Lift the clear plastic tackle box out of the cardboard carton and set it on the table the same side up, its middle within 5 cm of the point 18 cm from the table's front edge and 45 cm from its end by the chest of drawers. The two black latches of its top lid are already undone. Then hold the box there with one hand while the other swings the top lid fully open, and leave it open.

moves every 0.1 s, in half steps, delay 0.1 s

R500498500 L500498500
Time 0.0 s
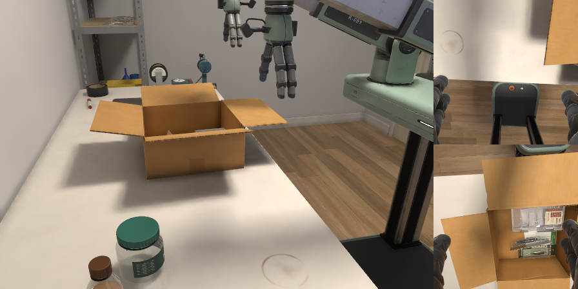C524 R513537557500600500520500402126t500425646i512574647m488574647e536486554 L533546440500600500480500598126t500575645i512426647m488426647e556494443

R498502496498504500500 L502502490500506500500
R496508492498510498500 L504508476500514500500
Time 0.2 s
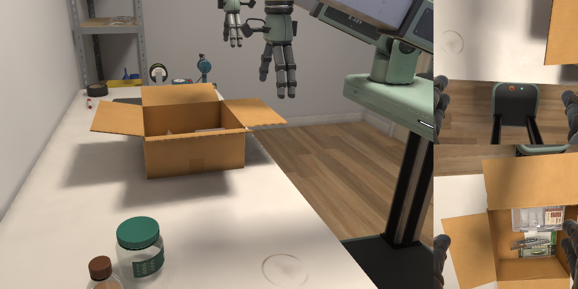C524 R513537556500600500519500402126t500425646i512574647m488574647e536486554 L533546440500600500481500598126t500575645i512426647m488426647e556494443

R492518488496520498500 L505516456500526500500
R488528482492530496500 L507522438500536500500
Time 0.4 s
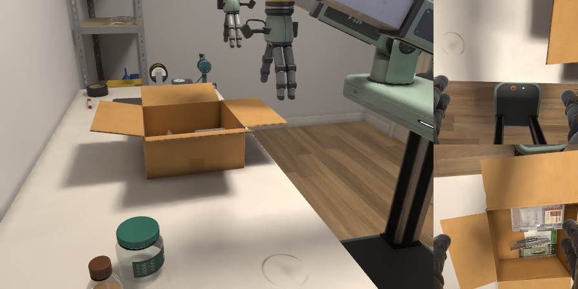C524 R512538555501600499514498401126t500425646i512574647m488574647e535487554 L533547436500600500488500599126t500575645i512426647m488426647e556495441

R486534478490538496500 L509528426500544500500
R484536476490542496500 L511530418500548500500
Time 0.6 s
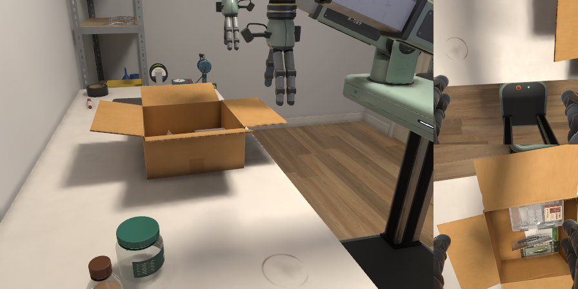C524 R511541554502600496503496400126t500425646i512574647m488574647e533489554 L534550431500600500500500600126t500575645i512426647m488426647e557496436

R484538474490542496500 L511532416500552500500
R484538474490542494500 L511532416500552500500
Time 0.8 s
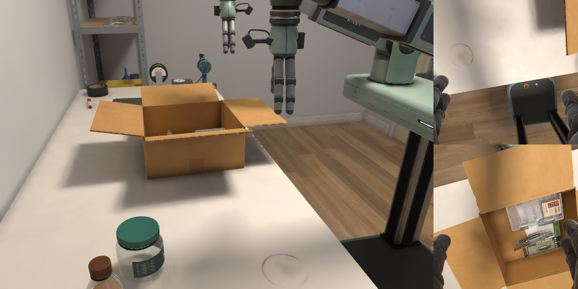C524 R510544552502600494495494400126t500425646i512574647m488574647e532491553 L534552426500600500511500599126t500575645i512426647m488426647e557498431

R484538474488544496500 L511532416500552500500
R482540474488544496500 L511532416500552500500
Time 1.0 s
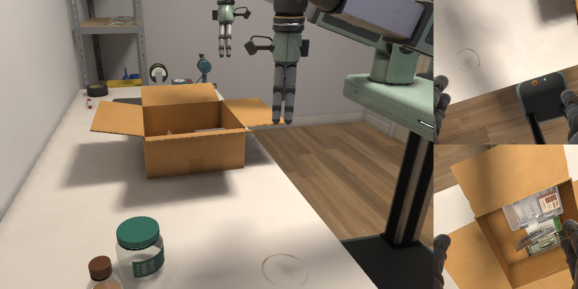C524 R509547550502600491483491402126t500425646i512574647m488574647e531494553 L535554419500600501525499597126t500575645i512426647m488426647e558501425

R484540474488544496500 L511532416500552500500
R484540476488542494500 L511532416498552500500
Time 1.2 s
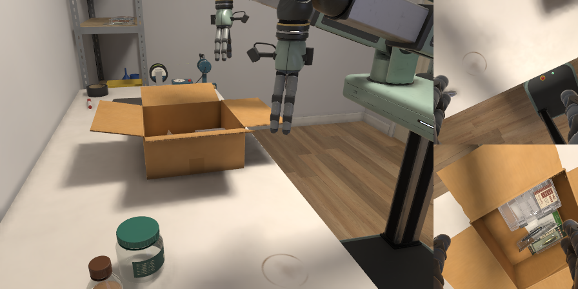C524 R507550548502599487471488405126t500425646i512574647m488574647e530497553 L536557413500600501538499592126t500575645i512426647m488426647e558503420

R484540476488542494500 L511532414498550500500
R484538476490544494500 L511532416498550500500
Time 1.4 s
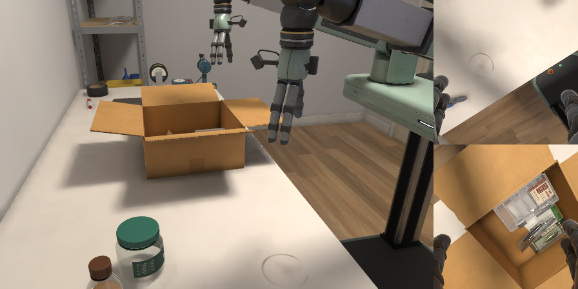C524 R506553546502599484461486409126t500425646i512574647m488574647e528500553 L536560406500600500551500586126t500575645i512426647m488426647e559505414

R484538476490544496500 L511532416500550500500
R484538474490544496500 L511532416500552500500
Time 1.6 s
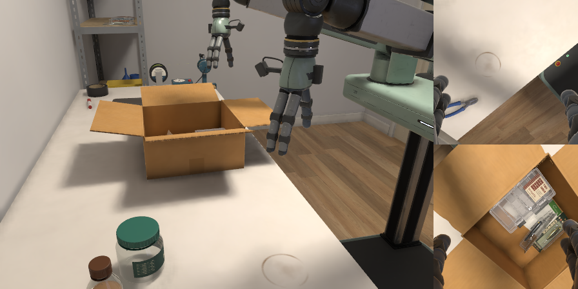C524 R504557544501598481450484415126t500425646i512574647m488574647e528503553 L537562399500600500562500579126t500575645i512426647m488426647e559507409

R484540474488542496500 L511532414500552500500
R484540474488542496500 L513532416500552500500
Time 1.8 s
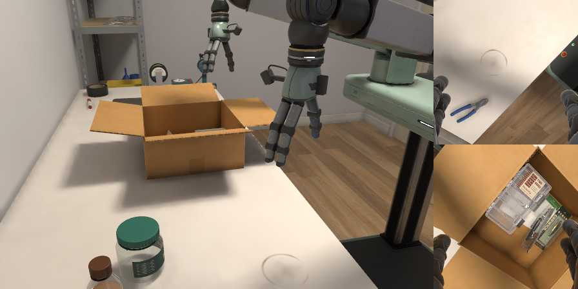C524 R503560542500598478440482422126t500425646i512574647m488574647e527506553 L538565393500600500572499569126t500575645i512426647m488426647e560509403

R484540474488544496500 L511532416500552500500
R484538474490544496500 L511530416500550502500
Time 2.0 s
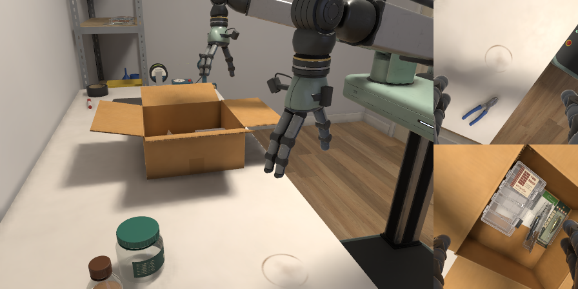C524 R501564539498597474429480432126t500425646i512574647m488574647e527509553 L539568384500600501583499555126t500575645i512426647m488426647e560511397

R484540474490544496500 L511532416500550502500
R484538476490542496500 L511532416498552500500
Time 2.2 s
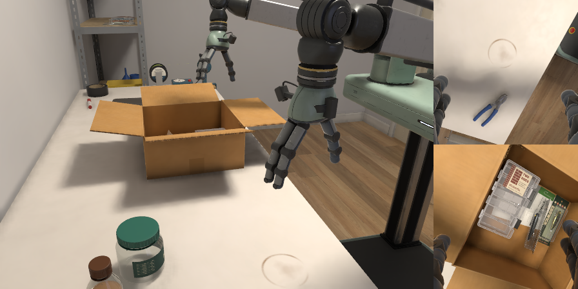C524 R500566538496596473423480439126t500425646i512574647m488574647e527512552 L539570379500600501588500547126t500575645i512426647m488426647e561514392

R484540476488542494500 L511532416498552500500
R484540476488544494500 L511532416498552500500
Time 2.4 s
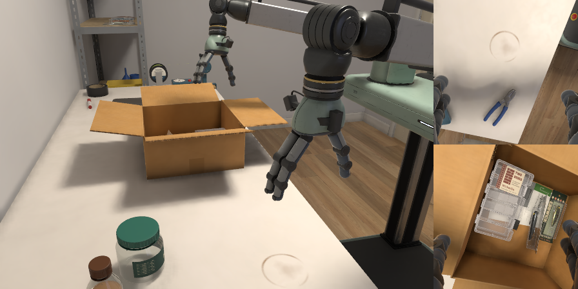C524 R499569536494595470416479449126t500425646i512574647m488574647e527515552 L540573373500600500594500534126t500575645i512426647m488426647e561516386

R484540474488544496500 L511532416500552500500
R486540474488544496500 L511532416500550500500
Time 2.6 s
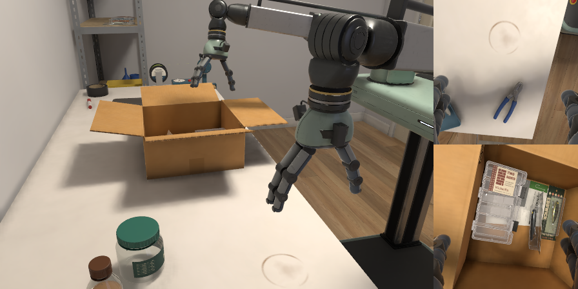C524 R497573533491594468409479463126t500425646i512574647m488574647e527518551 L541576364500600500599500517126t500575645i512426647m488426647e561518380

R486538474490542496500 L511530416500550500500
R484538474490542496500 L511532416500550500500
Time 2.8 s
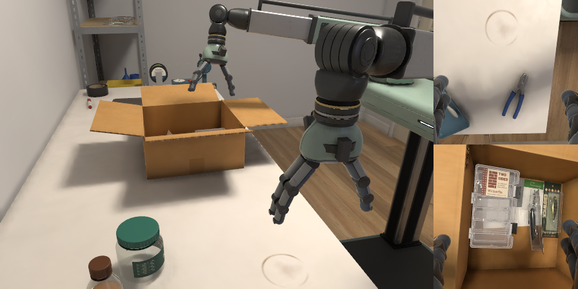C524 R496577531489593466405479475126t500425646i512574647m488574647e527521550 L542579358500600501600500503126t500575645i512426647m488426647e561520374

R486534476490538496500 L511528422498548500500
R488528482492534496500 L509524434498540500500
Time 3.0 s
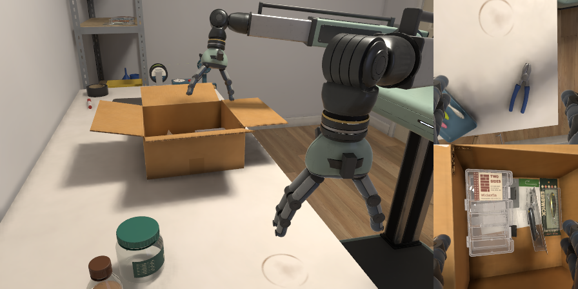C524 R495579529486593465403480485126t500425646i512574647m488574647e528524549 L543581352500600500600500490126t500575645i512426647m488426647e562522369

R492520488494524498500 L507516454498530500500
L504510474
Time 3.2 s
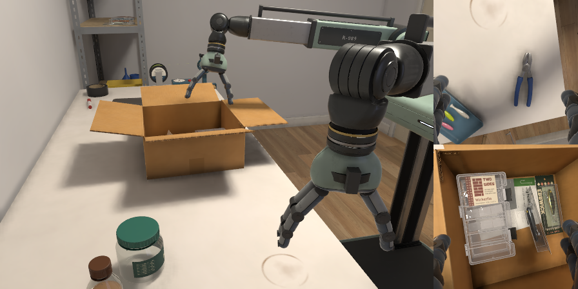C524 R494581528485592465402481491126t500425646i512574647m488574647e528526549 L543582348500600500599500484126t500575645i512426647m488426647e562524365

hold
L502500496
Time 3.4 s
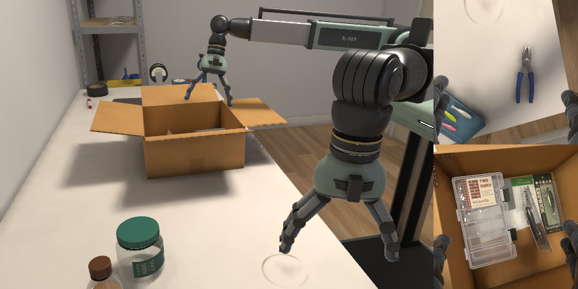C524 R494581528484592464402480494126t500425646i512574647m488574647e528527548 L543583347500600500598500480126t500575645i512426647m488426647e562524364

hold
hold
hold
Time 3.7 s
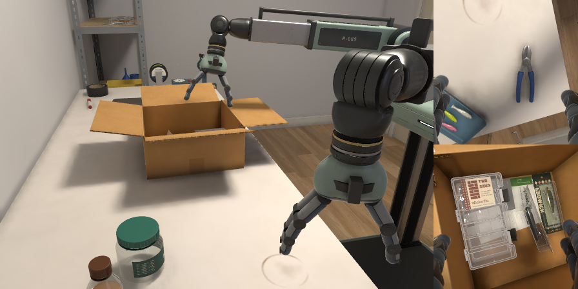C524 R494581528484592464402480494126t500425646i512574647m488574647e528527548 L543583347500600500598500480126t500575645i512426647m488426647e562524364

hold
hold
L500496502
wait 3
R494510516502498502500
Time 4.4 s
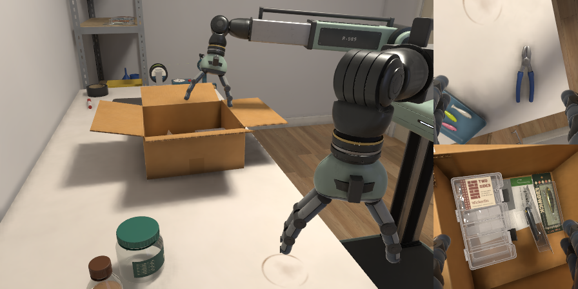C524 R494581528484592464402480494126t500425646i512574647m488574647e528527548 L543583347500600500598500480126t500575645i512426647m488426647e562524364

R487526532504498504500
R473550560508496510500
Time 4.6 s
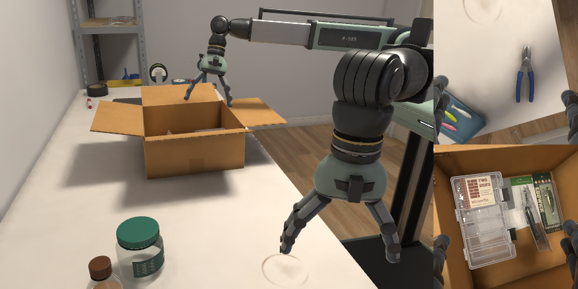C524 R493583530483592465402480493126t500425646i512574647m488574647e528528549 L543583347500600500598500480126t500575645i512426647m488426647e562524364

R463572583512494514500
R458586597514494516500
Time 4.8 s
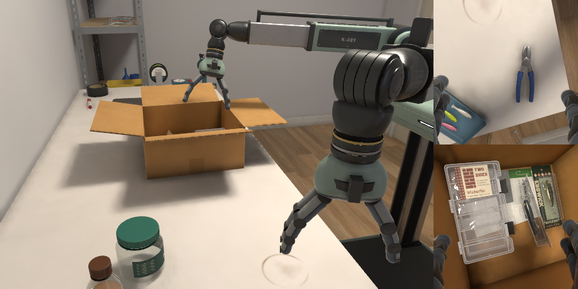C524 R489589537480593468403476490126t500425646i512574647m488574647e527532553 L543583347500600500598500480126t500575645i512426647m488426647e562524364

R458592597516494516500
R465594577512494512500
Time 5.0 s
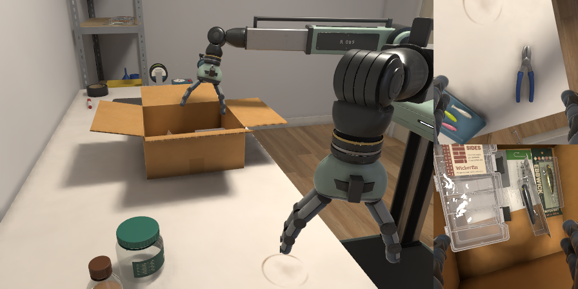C524 R486597545477593471405472488126t500425646i512574647m488574647e525538558 L543583347500600500598500480126t500575645i512426647m488426647e562524364

R477592552510496510500
R490588524
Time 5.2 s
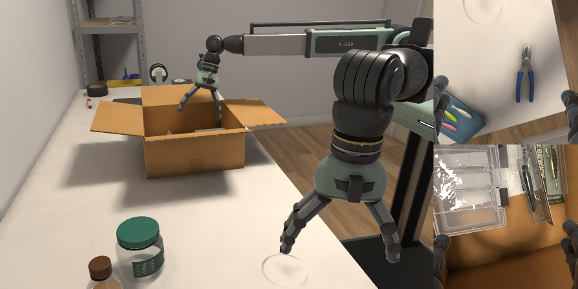C524 R484604549475593473406471486126t500425646i512574647m488574647e524544561 L543583347500600500598500480126t500575645i512426647m488426647e562524364

R498576506
R500554488
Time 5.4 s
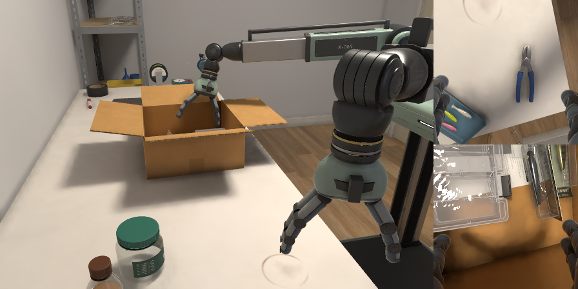C524 R484611549474593474406470485126t500425646i512574647m488574647e524550561 L543583347500600500598500480126t500575645i512426647m488426647e562524364

R500532476
R492514474
